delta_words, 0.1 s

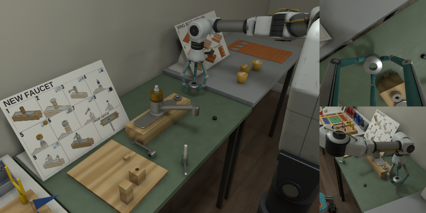R 172 658 1159, 0 100 0, -18 0 -98, 52, tips 0 -31 198, 28 17 199, -29 18 199. Base. Camera 718, 0 56 83, 100 0 0

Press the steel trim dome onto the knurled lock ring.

R left 30 up 52 near 38 tipaway 0 close 15t500529492i462477485m539474484 B500500500
